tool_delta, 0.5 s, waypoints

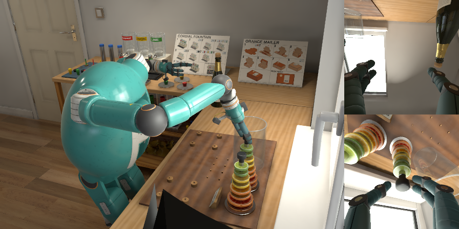R 236 647 1097, 40 91 6, -14 0 99, 44, tips 0 -31 145, 12 30 146, -12 30 146. L 36 605 1777, 92 1 -38, 38 -1 92, 112, tips 0 65 146, 12 -64 147, -12 -63 147. Base. Camera 880, -3 44 90, 100 6 0

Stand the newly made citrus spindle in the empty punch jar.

R500501498500500500492t500505500i500496500m500496500 L521522503496500500501i500500500m500500500 B500500500
